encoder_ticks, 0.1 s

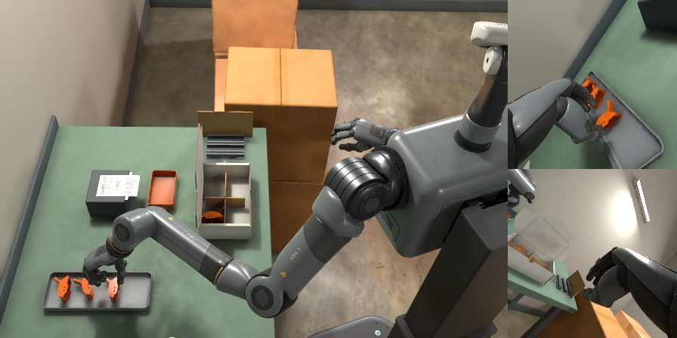R joints -7 36 -51 126 -19 -17 27, 420 35 205, 53 43 -73, 42 62 66, 14, tips 17 31 124, 25 62 124, 6 62 124, -13 40 67. L joints -14 35 29 84 10 -70 33, 288 725 76, -25 0 -97, -43 -90 11, 38, tips 17 -19 124, 26 -74 124, 6 -74 125, -13 -40 66. Torso joints 811. Base. Camera -468 654 1332, 60 -24 -77, -35 -94 3
1964,2457,1471,3487,1833,1856,2352,14,17,31,124,25,62,124,6,62,124,-13,40,67,1888,2443,2382,3007,2158,1247,2423,38,17,-19,124,26,-74,124,6,-74,125,-13,-40,66,811,0,0,2048

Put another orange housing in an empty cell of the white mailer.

1964,2457,1471,3488,1833,1857,2352,14,17,31,124,25,62,124,6,62,124,-13,40,66,1886,2440,2381,3006,2155,1252,2424,38,17,-20,124,26,-74,124,6,-74,125,-13,-40,66,811,0,0,2048
